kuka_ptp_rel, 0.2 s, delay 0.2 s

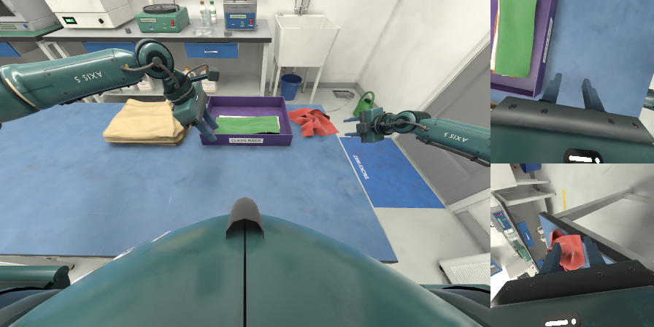R joints 77 65 -97 77 -82 22 -103, 624 -414 46, 71 22 -66, -63 -20 -75, 44. L joints 93 42 -89 102 -78 70 -33, 473 93 155, 5 -40 -92, -100 1 -6, 40. Torso joints 347. Base. Head 0 52. Camera 105 0 468, 62 0 -78, 0 -100 0

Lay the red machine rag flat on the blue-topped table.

R: PTP_REL {A1 -0.43, A2 -0.28, A3 0.17, A4 -0.44, A5 0.40, A6 -0.19, A7 -0.53}
R: GRIP(43.2)
L: PTP_REL {A1 -0.01, A2 -0.03, A3 -0.01, A4 0.02, A5 -0.02, A6 -0.01, A7 0.05}
